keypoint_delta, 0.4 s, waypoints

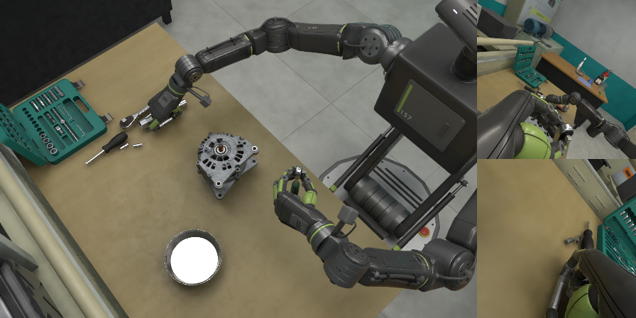R -239 1220 786, -11 99 10, -76 -1 -65, 28, tips 17 17 107, 16 77 107, 6 44 68, -10 40 60, -21 39 55. L 117 865 425, 16 35 92, 98 1 -18, 7, tips 14 -35 124, 24 -58 125, 5 -57 125, -10 -43 56, -22 -42 51. Camera 1968, -1 88 47, 100 1 0

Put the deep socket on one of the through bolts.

R504499495489499491511500511t500503499i501496499m500501496r499501498l500501499 L500500500493499501507500499t502481493i498510496m500512494r500500500l500500500
